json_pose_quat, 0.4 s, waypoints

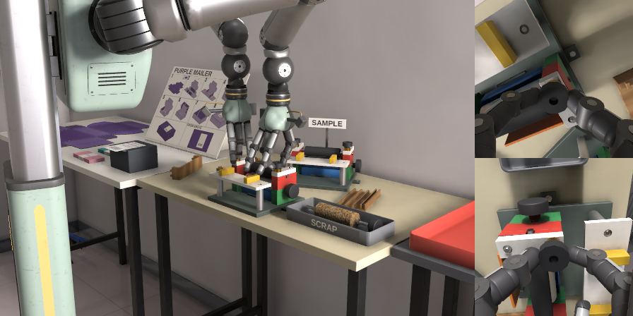R 461 -79 121, -1 0 -100, -95 -32 1, 20, tips 0 -20 144, 23 85 143, 0 18 146, -23 84 143. L 412 67 122, 0 0 -100, 24 97 0, 20, tips 0 19 144, 23 -84 143, 0 -18 145, -23 -86 142. Base. Camera -175 -1300 485, 38 89 -25, 92 -40 -1
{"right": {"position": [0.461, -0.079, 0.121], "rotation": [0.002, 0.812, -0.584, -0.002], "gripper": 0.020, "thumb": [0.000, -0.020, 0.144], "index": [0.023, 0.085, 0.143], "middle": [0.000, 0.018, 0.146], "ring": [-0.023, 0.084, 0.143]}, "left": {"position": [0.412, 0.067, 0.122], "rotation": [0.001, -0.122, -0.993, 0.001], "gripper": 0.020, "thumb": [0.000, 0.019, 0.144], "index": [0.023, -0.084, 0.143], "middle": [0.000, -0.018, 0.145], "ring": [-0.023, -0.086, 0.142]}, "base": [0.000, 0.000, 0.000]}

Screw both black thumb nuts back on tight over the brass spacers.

{"right": {"position": [0.460, -0.079, 0.121], "rotation": [0.005, 0.559, -0.829, 0.000], "gripper": 0.006, "thumb": [0.000, 0.010, 0.127], "index": [0.023, 0.089, 0.140], "middle": [0.000, -0.026, 0.118], "ring": [-0.023, 0.081, 0.144]}, "left": {"rotation": [0.003, -0.512, -0.859, 0.001], "gripper": 0.005, "thumb": [0.000, -0.011, 0.128], "index": [0.023, -0.082, 0.144], "middle": [0.000, 0.024, 0.118], "ring": [-0.023, -0.089, 0.141]}}
